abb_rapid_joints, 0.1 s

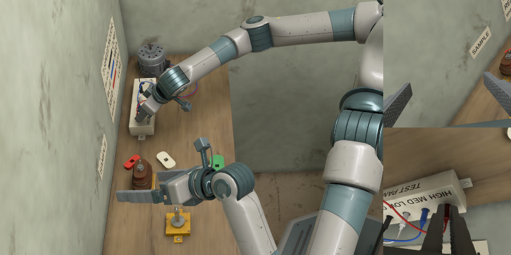R joints 72 -1 -82 71 -144 81 -104, 772 101 69, 57 -2 -82, 5 100 1, 11. L joints -12 59 45 142 -120 80 1, 497 498 315, 87 1 -49, -22 -89 -40, 128. Torso joints 682. Base. Camera 32 1073 1257, 34 -60 -72, -89 -44 -5
T_ROB_R: MoveAbsJ [71.5,-0.7,-81.9,71.0,-143.9,81.2,-104.4], vmax, fine, tool0;
T_ROB_R: g_MoveTo 10.6;
T_ROB_L: MoveAbsJ [-11.7,59.3,44.9,142.1,-120.0,80.0,0.6], vmax, fine, tool0;
T_ROB_L: g_MoveTo 128.0;
Set_torso [682.1];
Set_base [0.0,0.0,0.0];

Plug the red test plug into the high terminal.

T_ROB_R: MoveAbsJ [71.6,-0.8,-81.9,70.9,-143.7,81.4,-104.4], vmax, fine, tool0;
T_ROB_R: g_MoveTo 29.6;
T_ROB_L: MoveAbsJ [-11.8,59.2,44.9,142.1,-120.0,80.0,0.5], vmax, fine, tool0;
Set_base [-0.1,-0.1,0.0];
